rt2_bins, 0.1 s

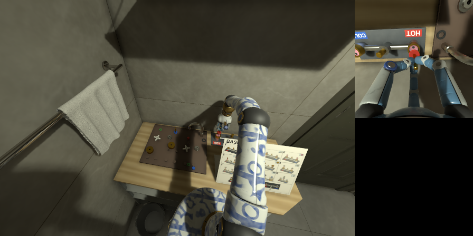R 653 -43 137, -1 0 -100, 53 85 0, 3, tips 0 -6 146, 10 5 146, -10 5 146. Base. Camera 20 165 834, 70 13 -71, 18 -98 0

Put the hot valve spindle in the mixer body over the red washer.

0 128 127 122 129 130 128 255 128 128 128 128 128 128 128 128 128 128 128 128
